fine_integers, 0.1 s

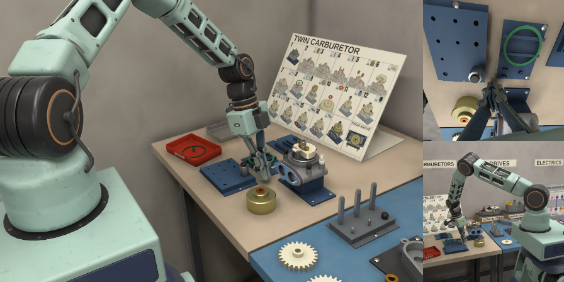R 252 -498 27, -25 -8 -97, 34 -94 -1, 0. Base. Camera -539 -2 610, 81 -37 -46, -45 -89 -9
25153,-49845,2741,30312,5310,-4040,0,0,0,0

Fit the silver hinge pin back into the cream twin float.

25095,-49938,2728,30452,5268,-3578,75,14,-11,3
